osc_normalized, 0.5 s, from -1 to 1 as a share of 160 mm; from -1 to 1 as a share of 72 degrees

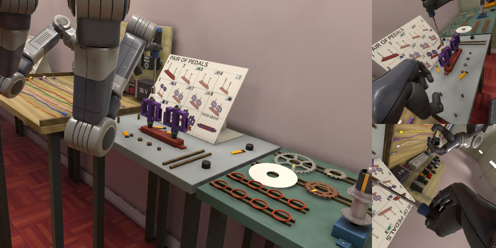R 459 50 312, 97 16 -17, -17 99 -4, 23, tips 15 27 124, 21 63 125, 5 66 125, -12 66 122, -28 63 109. L 369 264 178, -7 -35 -93, -70 69 -20, 14, tips 18 -27 106, 17 -67 108, 6 -44 74, -10 -40 66, -21 -39 60. Base. Camera -260 -757 390, 72 63 -30, 68 -73 9

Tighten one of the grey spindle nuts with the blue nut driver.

[-0.006, 0.024, 0.015, -0.023, 0.009, 0.035, 0.83, 0.000, 0.000, 0.000, 0.000, 0.000, 0.000, 0.000, 0.000, 0.000, 0.000, 0.000, 0.000, 0.000, 0.000, 0.000, 0.000, 0.000, 0.000, 0.000, 0.000, 0.000, 0.72, 0.000, 0.000, 0.000, 0.000, 0.000, 0.000, 0.000, 0.000, 0.000, 0.000, 0.000, 0.000, 0.000, 0.000, 0.000, 0.000, 0.000, 0.000]
